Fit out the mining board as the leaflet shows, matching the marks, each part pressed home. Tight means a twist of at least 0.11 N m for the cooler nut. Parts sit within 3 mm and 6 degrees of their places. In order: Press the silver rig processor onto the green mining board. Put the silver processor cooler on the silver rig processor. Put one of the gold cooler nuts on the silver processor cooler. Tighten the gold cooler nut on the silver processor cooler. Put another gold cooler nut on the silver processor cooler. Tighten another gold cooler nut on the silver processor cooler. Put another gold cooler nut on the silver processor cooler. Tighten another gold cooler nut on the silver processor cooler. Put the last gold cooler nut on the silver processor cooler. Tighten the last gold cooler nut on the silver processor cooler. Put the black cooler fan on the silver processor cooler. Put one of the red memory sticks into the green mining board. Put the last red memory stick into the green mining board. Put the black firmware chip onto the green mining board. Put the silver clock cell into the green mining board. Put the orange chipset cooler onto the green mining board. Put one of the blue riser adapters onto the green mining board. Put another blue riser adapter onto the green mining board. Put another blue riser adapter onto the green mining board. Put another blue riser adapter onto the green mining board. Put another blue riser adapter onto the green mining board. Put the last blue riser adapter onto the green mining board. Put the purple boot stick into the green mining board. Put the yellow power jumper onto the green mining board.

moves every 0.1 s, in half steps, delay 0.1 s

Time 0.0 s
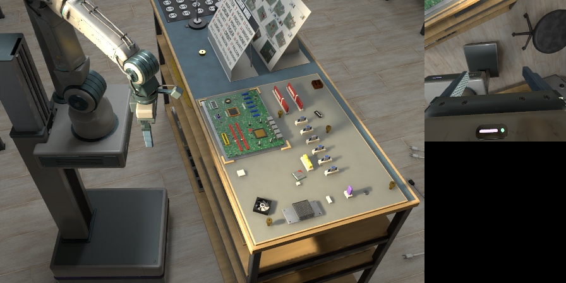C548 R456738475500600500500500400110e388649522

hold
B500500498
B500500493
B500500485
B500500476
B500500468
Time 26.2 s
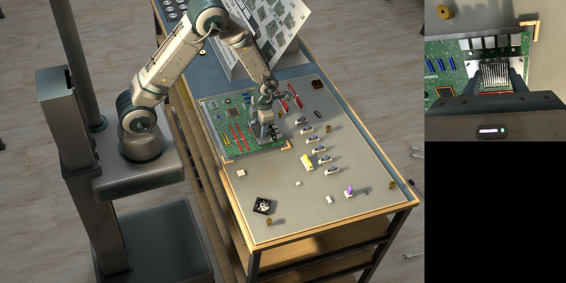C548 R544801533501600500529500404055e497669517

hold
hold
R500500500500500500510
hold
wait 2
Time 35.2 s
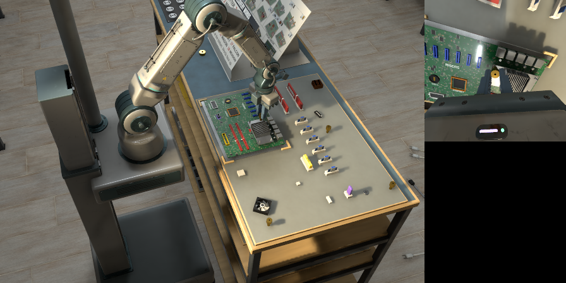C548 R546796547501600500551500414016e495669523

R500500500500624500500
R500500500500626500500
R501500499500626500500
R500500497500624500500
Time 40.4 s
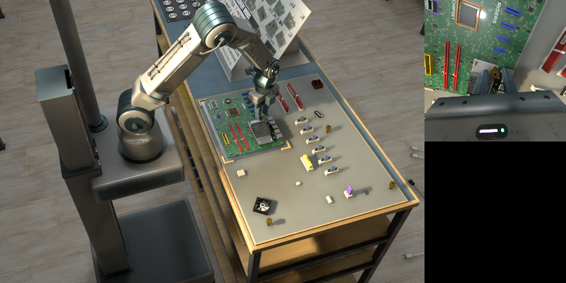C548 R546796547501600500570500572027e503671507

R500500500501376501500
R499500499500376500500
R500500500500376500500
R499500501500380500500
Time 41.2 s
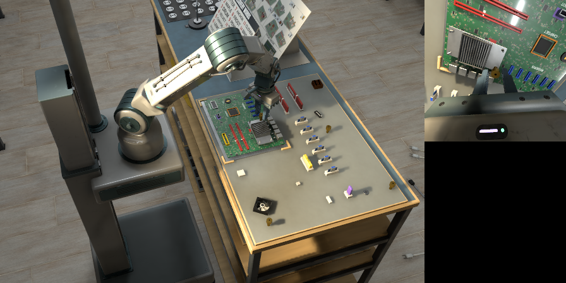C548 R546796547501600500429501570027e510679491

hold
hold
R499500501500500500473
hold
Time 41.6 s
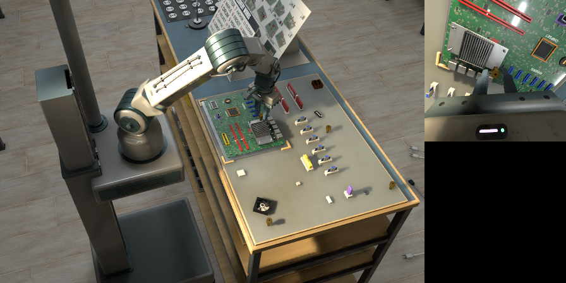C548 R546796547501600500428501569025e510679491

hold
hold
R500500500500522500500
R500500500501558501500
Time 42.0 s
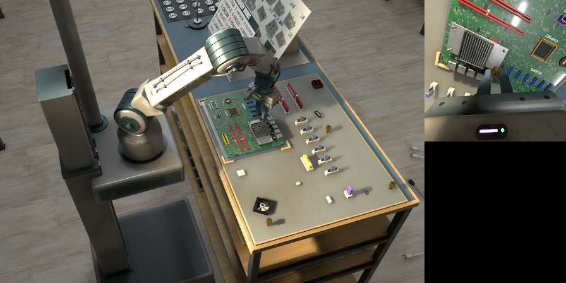C548 R546796547501600500428501570016e510679491

R500500500500592500500
R500500500500612500500
R500500500499622501500
R500500500499626501500
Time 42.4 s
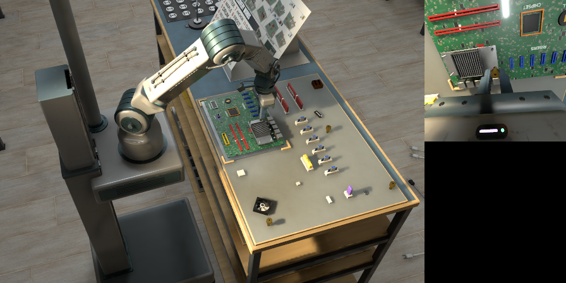C548 R546796547500600500498500600016e506675499

R500500500500626500500
R500500500499624499500
R500500500497624500500
R500500500499624501500
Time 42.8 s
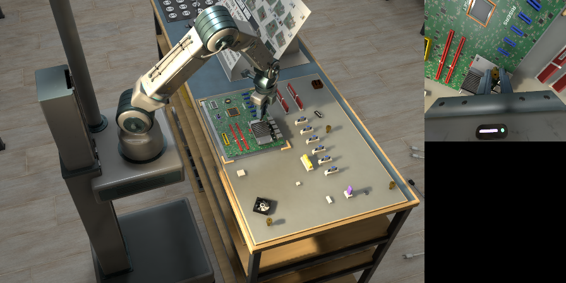C548 R546796547501600500569499572016e503672505

R500500500500626500500
R500500500500626500500
R500500500499624501500
R500500500499624501500
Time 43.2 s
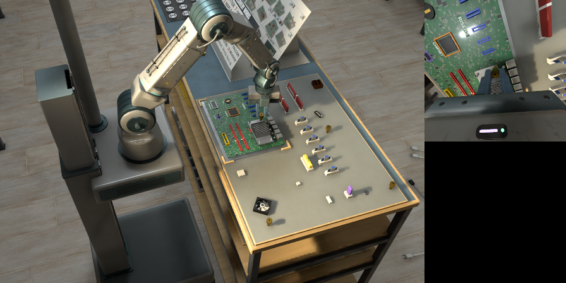C548 R546796547501600500600499492016e500670514

R500500500500624500500
R499500499500626500500
R499500499500626500500
R499500499499624501500
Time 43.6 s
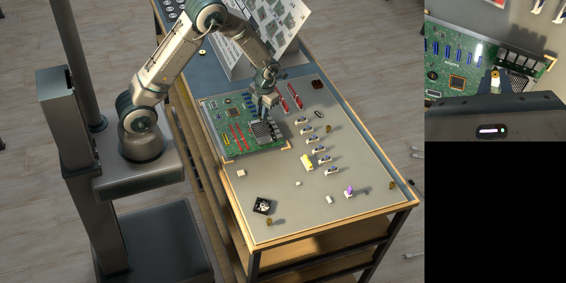C548 R546796547501600500556500417016e496669522

R499500499499624501500
R499500499499624501500
R499500499497626500500
R500500500497626500500
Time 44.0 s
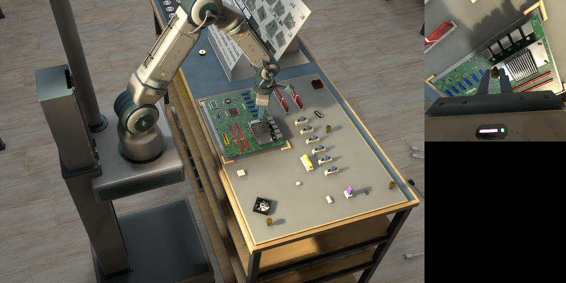C548 R546796547500600500472500404016e493669530

R500500500500624500500
R500500500500624500500
R500500500500624500500
R500500500499624499500
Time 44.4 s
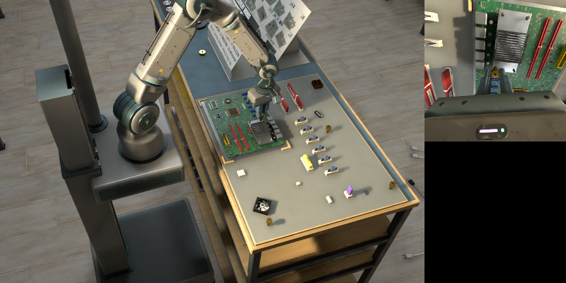C548 R546796547500600500408500462016e489670538

R500500500497624500500
R500500500499626501500
R500500500500626500500
R500500500499624499500
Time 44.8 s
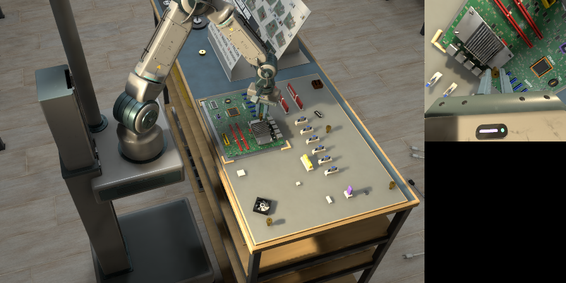C548 R546796547500600500412500548016e485673547

R499500499499624499500
R499500499499626499500
R500500500500608500500
R500500500500574500500
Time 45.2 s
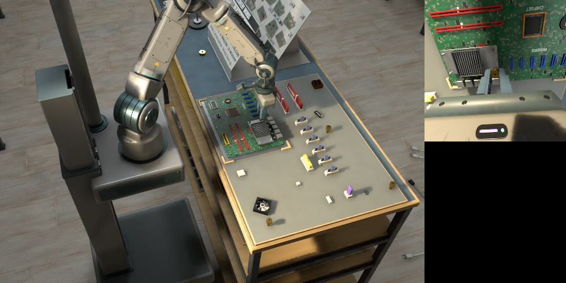C548 R546796547500600500489500599016e481679558

R500500500499542501500
hold
hold
R500500500499500499500
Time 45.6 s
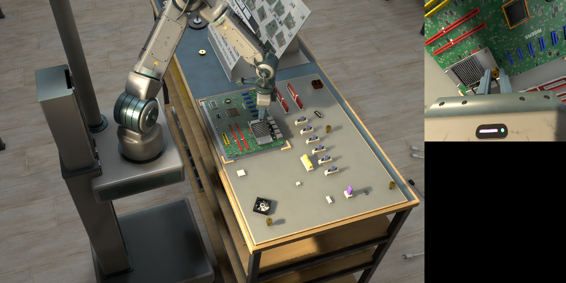C548 R546796547500600500507500600016e480680560

hold
hold
R500500500500500500511
hold
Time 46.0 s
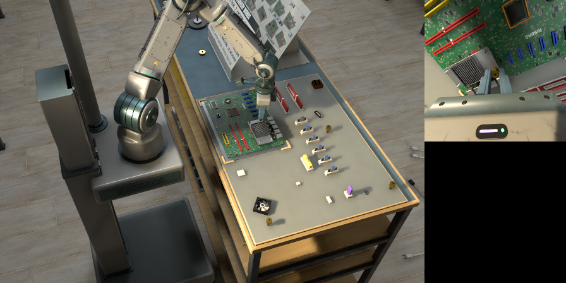C548 R546796547500600500508500600027e480680560

hold
hold
R500500497500478500500
R499500499500442500500
R499500499500408500500
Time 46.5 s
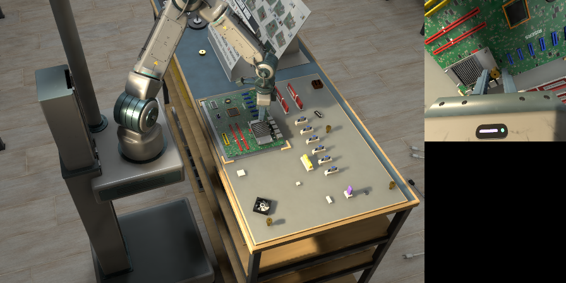C548 R546796547501600500503500600027e480680559

R500500500500388500500
R500500500501378501500
R500498500501374501500
R501498499500374500500
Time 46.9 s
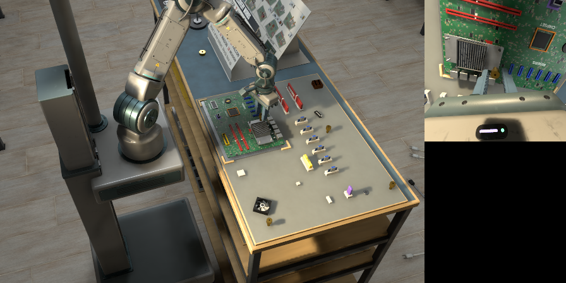C548 R546796547500600500435500576027e483675552

R500500500500376500500
R501500501500376500500
R500500500501376501500
R500498500501374501500
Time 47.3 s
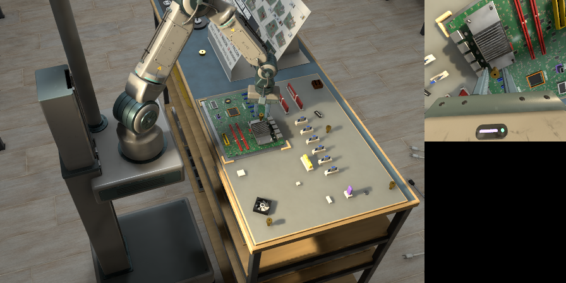C548 R546796547501600499400501497027e487672543

R500500500501374501500
R500500500500376500500
R500500500500376500500
R499500499500376500500
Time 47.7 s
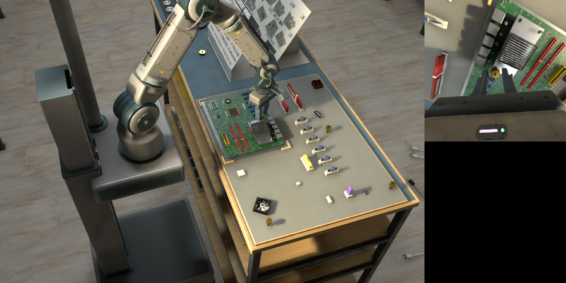C548 R546796547501600499449500414027e491669532

R500500500501376501500
R500500500501376501500
R500498500500374500500
R500500500500374500500
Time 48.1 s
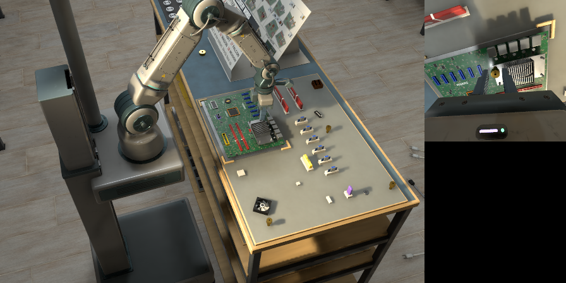C548 R546796547500600500524500403027e494669526

R500500500500376500500
R500500500501376501500
R500500500501376501500
R500500500500376500500
